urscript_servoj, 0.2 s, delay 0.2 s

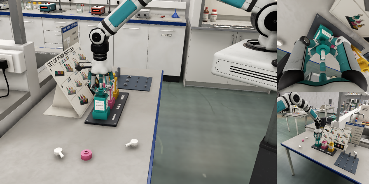R joints -27 61 73 1 46 107, 636 303 143, 0 1 -100, 17 -99 -1, 35, tips 0 -25 147, 24 -8 146, 16 21 146, -16 21 146, -24 -8 146. Torso joints 868. Base. Camera -166 1035 633, 56 -71 -42, -77 -63 4
servoj([-0.4795, 1.0647, 1.2664, 0.0094, 0.8068, 1.8716])
rq_move(198)
set_thumb([0.000, -0.025, 0.147])
set_index([0.024, -0.008, 0.146])
set_middle([0.016, 0.021, 0.146])
set_ring([-0.016, 0.021, 0.146])
set_little([-0.024, -0.008, 0.146])
set_torso([0.868])
set_base([0.000, 0.000, 0.0000])

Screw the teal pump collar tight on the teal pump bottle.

servoj([-0.4794, 1.0649, 1.2642, 0.0050, 0.8112, 2.6952])
rq_move(222)
set_thumb([0.000, -0.012, 0.140])
set_index([0.008, -0.002, 0.137])
set_middle([0.005, 0.008, 0.138])
set_ring([-0.006, 0.008, 0.138])
set_little([-0.008, -0.004, 0.138])
set_base([0.000, 0.000, -0.0001])
